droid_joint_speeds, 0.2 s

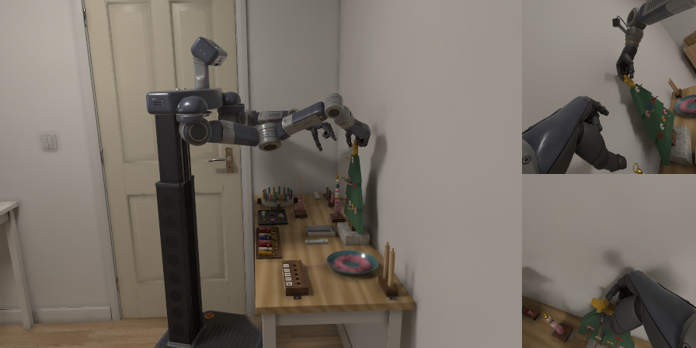R joints -36 82 57 59 -20 -89 -9, 650 45 400, -14 55 -82, 97 25 1, 15, tips 15 26 124, 15 67 126, 7 43 75, -10 41 66, -22 39 59. L joints 87 84 -88 107 119 -26 -36, 520 259 367, 47 -33 -82, -68 46 -57, 56, tips 15 2 124, 15 -95 126, 6 -43 75, -10 -40 66, -22 -39 60. Torso joints 664. Base. Camera 667 -1543 664, -24 94 -24, 97 24 -2

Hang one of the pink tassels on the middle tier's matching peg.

[0.11, 0.23, -0.02, -0.11, -0.11, -0.13, 0.04, 0.85, 0.000, 0.000, 0.000, 0.000, 0.000, 0.000, 0.000, 0.000, 0.000, 0.000, 0.000, 0.000, 0.000, 0.000, 0.000, 0.00, 0.00, 0.00, 0.00, 0.00, 0.00, 0.00, 0.56, 0.000, -0.033, 0.000, -0.003, 0.025, -0.002, 0.000, 0.000, 0.000, 0.000, 0.000, 0.000, 0.000, 0.000, 0.000, -0.001, 0.000, 0.000, 0.00]
